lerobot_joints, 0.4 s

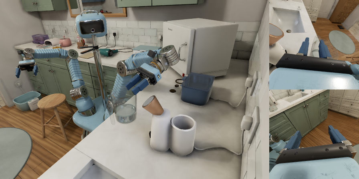R joints -21 -32 -27 104 27 68 111, 352 -291 108, 59 72 -36, 78 -63 2, 94. L joints 66 -4 -7 58 63 105 107, 314 537 184, 84 -36 -40, -37 -93 7, 36. Torso joints 249. Camera 776 869 495, -72 -50 -49, -54 84 -6
{"right_j1.pos": -21.1, "right_j2.pos": -31.5, "right_j3.pos": -27.2, "right_j4.pos": 103.7, "right_j5.pos": 27.4, "right_j6.pos": 68.5, "right_j7.pos": 111.0, "right_grip.pos": 100, "left_j1.pos": 66.0, "left_j2.pos": -4.1, "left_j3.pos": -7.3, "left_j4.pos": 57.9, "left_j5.pos": 62.9, "left_j6.pos": 105.2, "left_j7.pos": 106.5, "left_grip.pos": 38, "t1.pos": 248.7}

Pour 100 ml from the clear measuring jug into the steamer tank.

{"right_j1.pos": -21.1, "right_j2.pos": -31.5, "right_j3.pos": -27.2, "right_j4.pos": 103.6, "right_j5.pos": 27.4, "right_j6.pos": 68.5, "right_j7.pos": 111.0, "right_grip.pos": 100, "left_j1.pos": 62.7, "left_j2.pos": -2.5, "left_j3.pos": -3.5, "left_j4.pos": 57.9, "left_j5.pos": 51.5, "left_j6.pos": 106.0, "left_j7.pos": 103.6, "left_grip.pos": 38, "t1.pos": 248.7}
